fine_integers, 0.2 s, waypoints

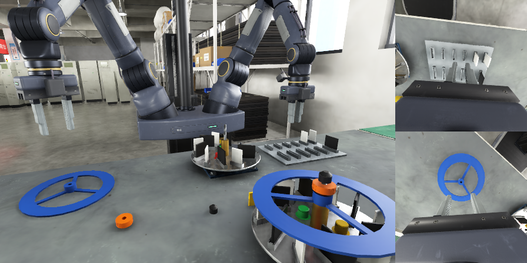R 401 -415 172, 0 0 -100, -61 79 0, 46. L 335 321 110, 0 0 -100, 0 100 0, 19. Base. Camera 976 -228 296, -92 26 -28, 28 96 -3
40086,-41549,17238,10045,-29718,19,4639,33494,32129,11021,56,-31403,41,1882,0,0,0

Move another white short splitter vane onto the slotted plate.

40146,-41591,17247,10160,-29678,19,4639,33757,36453,10951,409,-31430,-94,1882,-6,-15,0
